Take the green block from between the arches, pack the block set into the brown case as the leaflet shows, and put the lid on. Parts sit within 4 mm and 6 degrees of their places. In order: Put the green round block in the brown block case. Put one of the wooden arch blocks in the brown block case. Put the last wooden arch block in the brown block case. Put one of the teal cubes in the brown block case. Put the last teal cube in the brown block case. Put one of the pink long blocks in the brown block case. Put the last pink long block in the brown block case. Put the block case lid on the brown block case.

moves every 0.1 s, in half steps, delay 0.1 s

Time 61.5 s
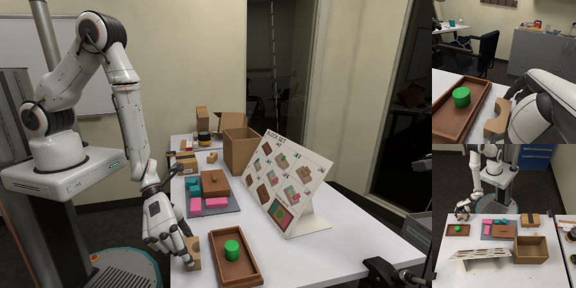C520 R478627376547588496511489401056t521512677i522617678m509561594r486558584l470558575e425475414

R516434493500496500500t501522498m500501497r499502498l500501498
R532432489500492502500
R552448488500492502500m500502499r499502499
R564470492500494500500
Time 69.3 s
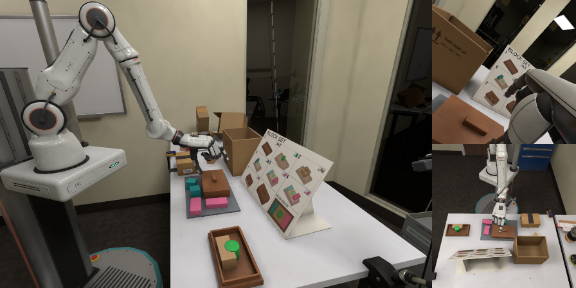C520 R496603472539592499592462509077t521499677i521633678m509561605r486557594l469555584e406460451

R487496595486464501500
R487496595486464499500
R487496595488466498500
R487496595488466498500
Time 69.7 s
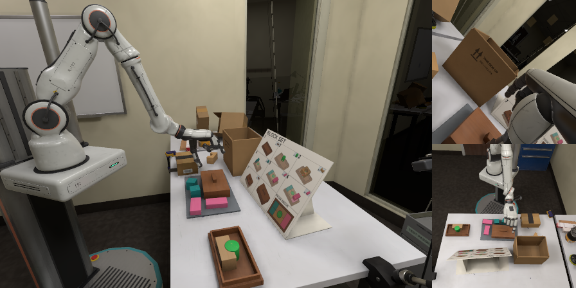C520 R494602496539592498584465541077t521499677i521633678m509561605r486557594l469555584e404460457

R487496593486466499500
R487498595486466499500
R490502598486464499500
R492508598486464497500
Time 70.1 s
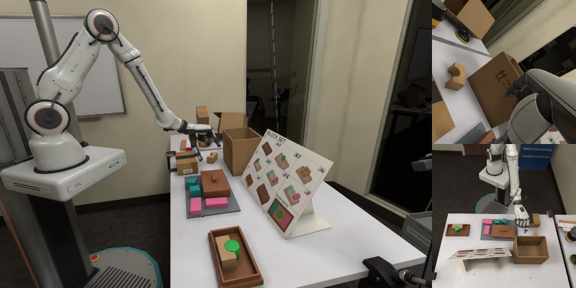C520 R492601514541591497573469561077t521499677i521633678m509561605r486557594l469555584e403462463

R492514596486466497500
R492520598486466497500
R493524594486468497500
R495530588484468497500
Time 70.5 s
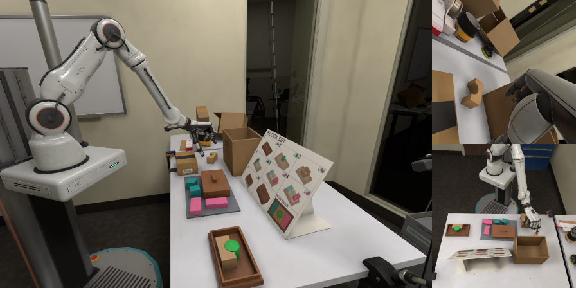C520 R490605539544589496551479583077t521499677i521633678m509561605r486557594l469555584e404468471

R499536572486472497500
R502540550490478498500
R501540528494486498500
R500540512
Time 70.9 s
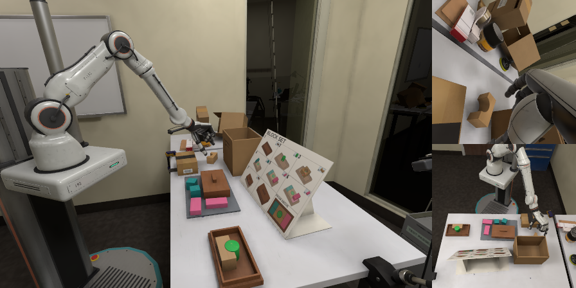C520 R490612554547588494533489594077t521499677i521633678m509561605r486557594l469555584e407476479

R498532502
R498514498
hold
hold
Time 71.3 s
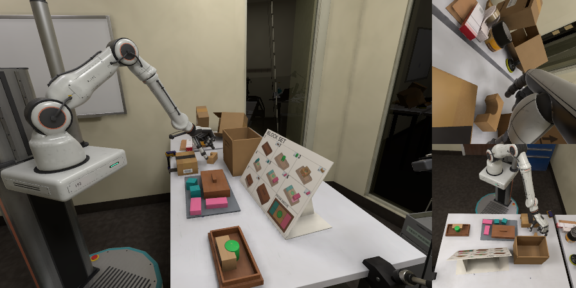C520 R490619556548588494530490595077t521499677i521633678m509561605r486557594l469555584e410481482

hold
R508506508t500505500i500495500
R515512515502500502500i500495501m500500499r500500499
R517516515t500502500i500499500m500501500r500499500
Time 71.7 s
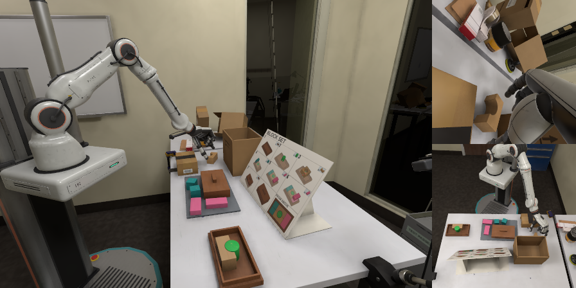C520 R490619556548587494530490595077t521499677i521633678m509561605r486557594l469555584e410482483

R515516513t500502500i500498500r500500499
R506518508t501508501i501492500m500500498r500500498l501500498
R500518502t500501500i500501500m500500501r500501500l501500500
R498514500i500502500r500500501
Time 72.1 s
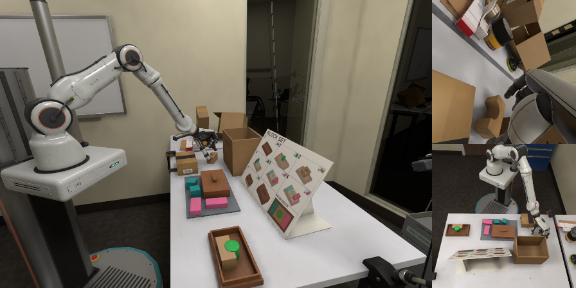C520 R494624560547588495530490595068t521505677i521627678m509562605r486557593l470556584e413487485

R498512498t500497499i500502499
R498508498t500504500i500494500m500500499r500500499
R498504498t500502500i500500499m499500500r500500501
Ri499500500r500500501
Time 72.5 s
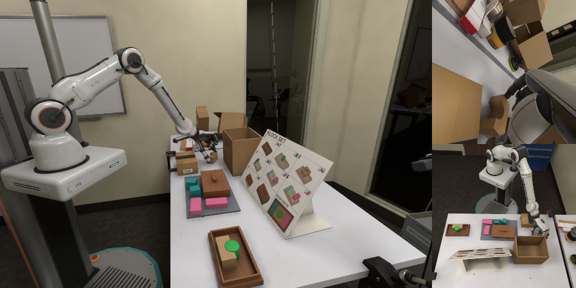C520 R493627560547588495530489595067t522506676i522626678m509562606r486557594l470555584e413489486

Ri500501500m500500501r500500501
Rt500505500i500493500
Rt500510500i501489500
Rt500505500i500495500m500500499r500500499
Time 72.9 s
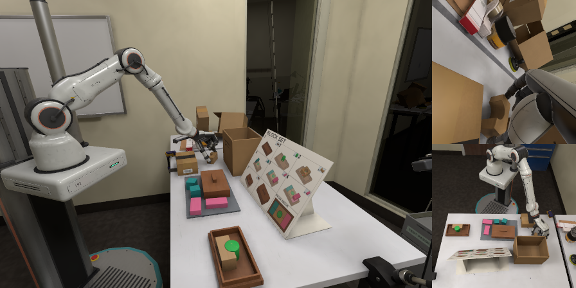C520 R493627560547588495530489595064t521508677i521625678m509562606r486557594l470555584e413489486

Rt500499500
Rt500506500i500492500m500500498r500500498l500500499
Rt500514500i501484500m500499495r500500496l500500496
Rt501520499i502480499r500500496l501500496
Rm500500495r500500496l501501496
Rt501521498i501481498m500500495r500500496l501501496
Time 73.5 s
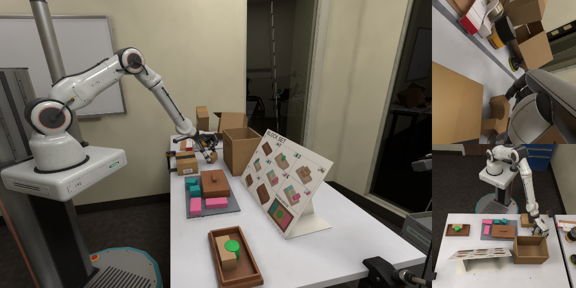C520 R493627560547588495530489595056t521512677i521618678m509561601r486557590l470556581e413489486

Rr500500496
Rm500500496r500501496l500501497
Rt501520499m500500496r500501496l500501497
hold
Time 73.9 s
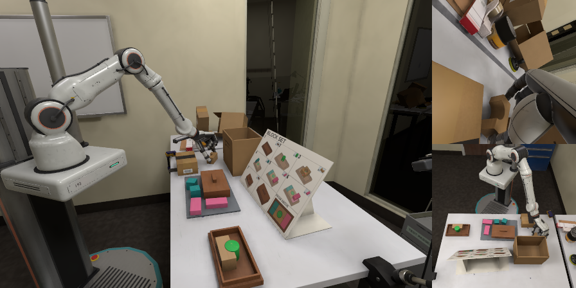C520 R493627560547588495530489595056t521513677i521618678m509561596r486557586l470557577e414489486

R498484496m500500496r499501496l500501497
R498458490
R497440468502496500500m500501497r499502498l500501498
R496440434502492498500
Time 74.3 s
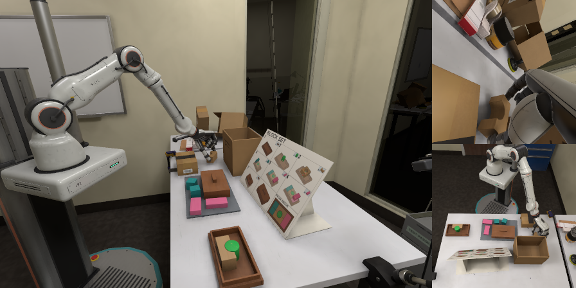C520 R493623559547588495530489595056t522512677i521618678m509562591r486558581l469558574e412486484

R501450406500492498500m500502498r500502499l500501499
R506458396500492498500
R512466395500492498500r500502498
R514470395500494500500
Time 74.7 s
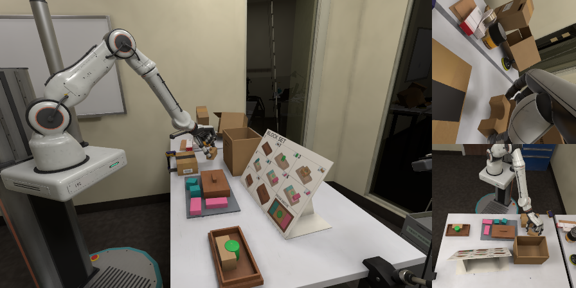C520 R494612542550587499524487596057t522512677i521618678m509564589r486560580l469559572e411474472

R516468391500494500500
R514470391500494500500
R514474393500494500500
R516478391500494500500
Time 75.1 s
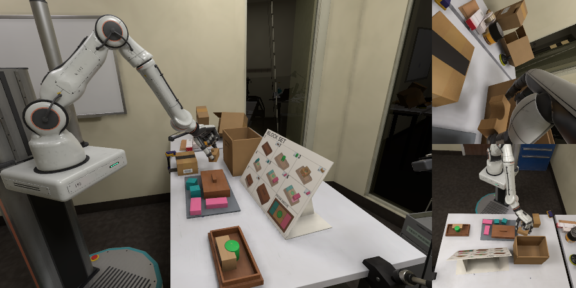C520 R497605519551586503518486597057t522512677i521618678m509564589r486561579l469560572e412466457

R516484389500494500500
R516490389500494502500
R516496389498492502500
R518498389498492502500
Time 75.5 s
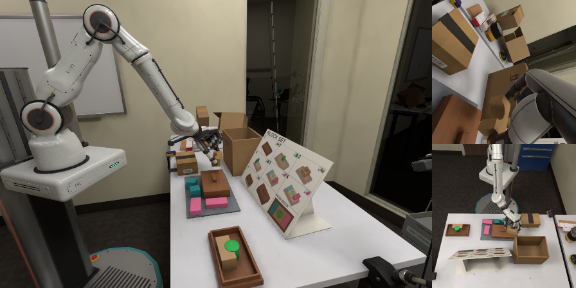C520 R501602495552585507513485598057t522512677i521618678m509564589r486561579l469560572e413463444

R516498387500494502500
R514500389500494502500
R516502389498494502500
R516502389498494502500
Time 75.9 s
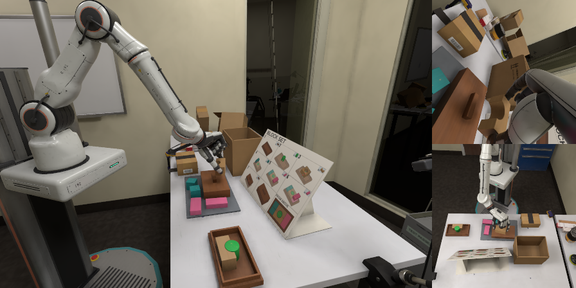C520 R505602471551585510506485599057t522512677i521618678m509564589r486561579l469560572e416464431

R516500387498492500500
R516500389498492500500
R516500389496494502500
R514502389496494502500
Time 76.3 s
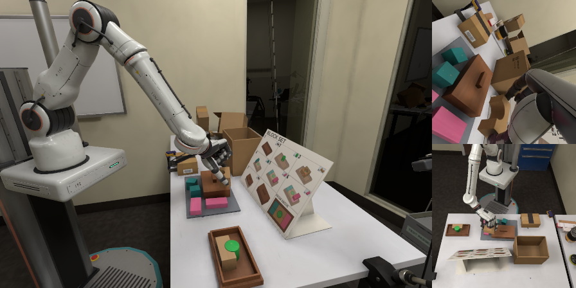C520 R509602447550585513500485599057t522512677i521618678m509564589r486561579l469560572e419468418

R514500387498492502500
R514500389498492502500
R514500389496494502500
R514502389496494502500
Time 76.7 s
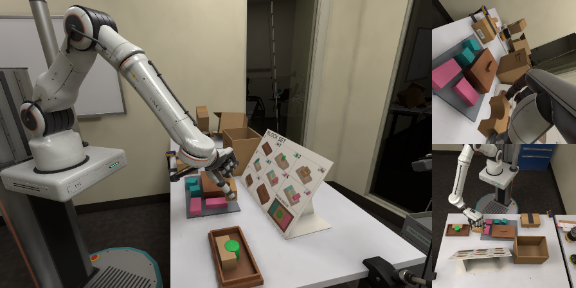C520 R512603427549586515495486599057t522512677i521618678m509564589r486561579l469560572e422474406

R514502389496492502500
R514502389496492502500
R512504391496492500500
R512508395496492500500
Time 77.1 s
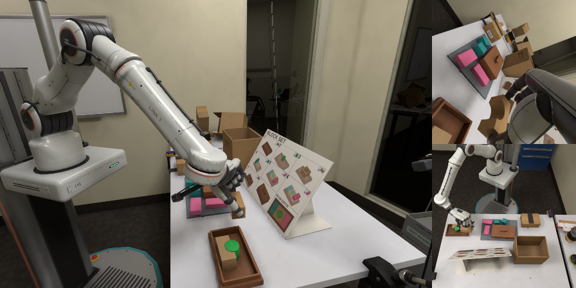C520 R515603400546587517488488598057t522512677i521618678m509564589r486561579l469560572e424484395

R511516408496494502500
R507526426496494502500
R504532452496496500500
R503536480496498500500
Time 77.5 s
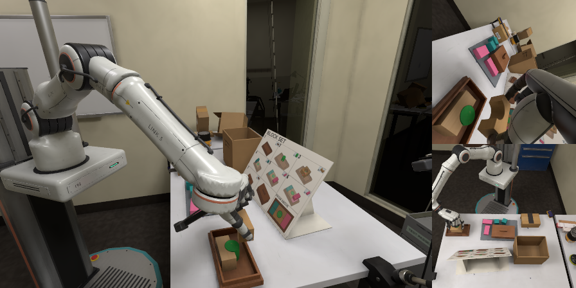C520 R518607379544588518482489598057t522512677i521618678m509564589r486561579l469560572e427498385

R500530498
hold
hold
hold
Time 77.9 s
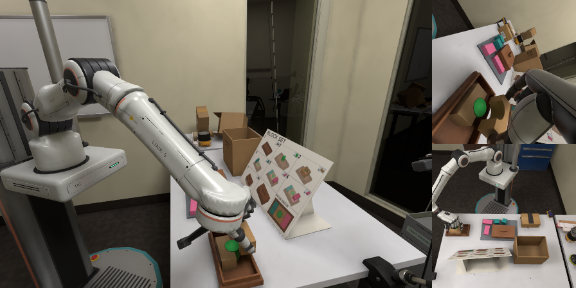C520 R518614377543588518481490598057t522512677i521618678m509564589r486561579l469560572e428503383

hold
R498500502
R494502502
R492506504498500500500
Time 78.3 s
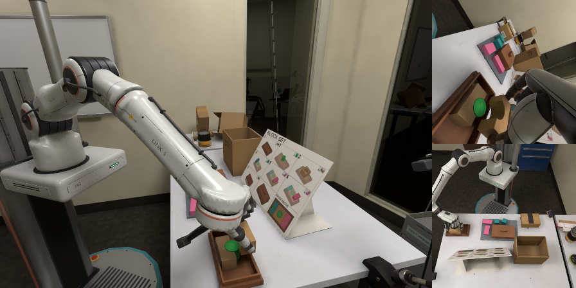C520 R518614377544588517481491598057t522512677i521618678m509564589r486561579l469560572e428503383

R494508502
R496508500
R494506498
R492504498t500521499i502481499
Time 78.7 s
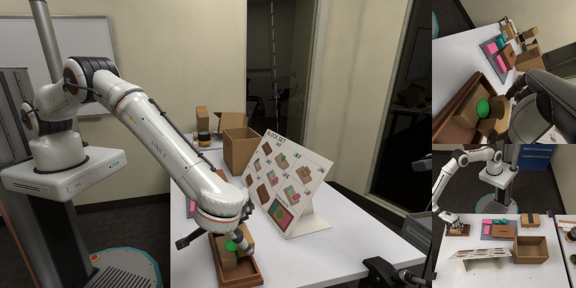C520 R517615377544589516481491598057t522512677i521618678m509564589r486561579l469560572e428503383

R490502500
R488502500
R488504498
R492506498
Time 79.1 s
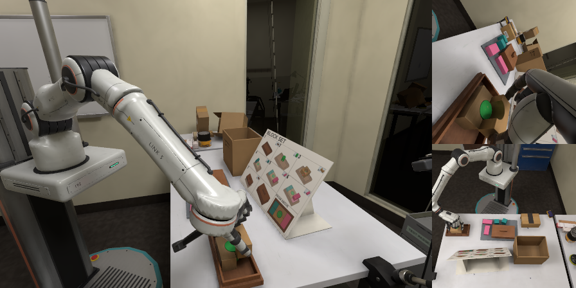C520 R515617377544588516481491598057t521513677i522618678m509564589r486561579l469560572e428502383

R496508500
R498508502
R498508500
R498508500
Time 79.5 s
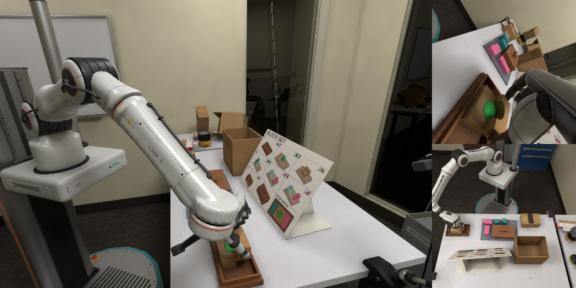C520 R515619377544588516481491598057t521513677i522618678m509564589r486561579l469560572e428503382

R498508500
R498508502
R498508502
R498508500
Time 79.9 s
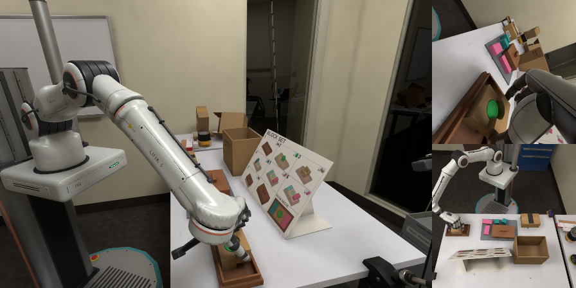C520 R515621377544588517481491598057t521513677i522618678m509564589r486561579l469560572e428505382

R498508500
R498508500
R498508500
R498508500
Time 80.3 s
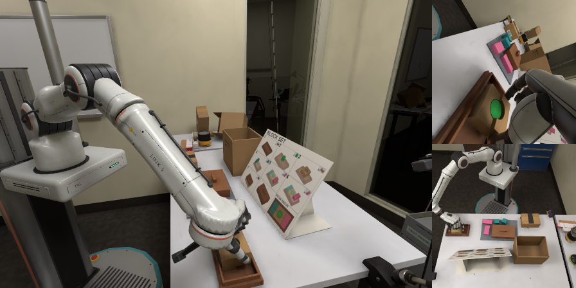C520 R515624377544588517481491598057t521513677i522618678m509564589r486561579l469560572e429507382

R498508500
R498506500
hold
Rt502520499
